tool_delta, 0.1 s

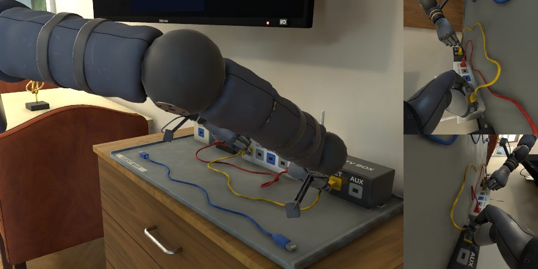R 256 348 772, 65 62 45, -57 0 82, 0, tips 15 37 125, 17 52 126, 7 45 63, -10 43 56, -22 42 51. L 112 348 1003, 59 70 41, -61 5 79, 14, tips 15 -26 125, 16 -67 125, 6 -43 71, -10 -41 62, -22 -40 56. Base. Camera 1247, 0 29 96, 100 0 0

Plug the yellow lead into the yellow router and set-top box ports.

R500500500500500500500t504537481i507466480m500500500r500500500l500500500 L499500499500500500501t500501500i499500500m500500501r500500502l500500501 B500500500
